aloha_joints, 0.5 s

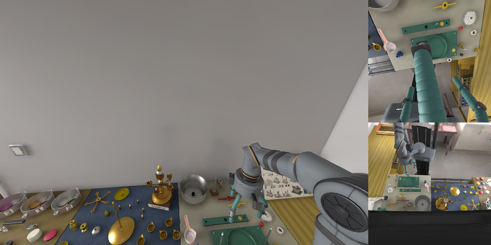R joints 45 -64 -1 116 -22 77 -47, 414 -32 305, 0 0 -100, 69 -72 0, 128. Torso joints 802. Base. Head 6 22. Camera 32 178 874, 92 10 -38, 11 -99 0
[0.793, -1.110, -0.010, 2.018, -0.377, 1.343, -0.828, 1.00, 0.802, 0.000, 0.000, 0.000, 0.107, 0.389]

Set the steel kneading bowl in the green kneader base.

[0.793, -1.109, -0.008, 2.016, -0.375, 1.341, -0.829, 1.00, 0.802, 0.014, -0.070, 0.105, 0.107, 0.389]
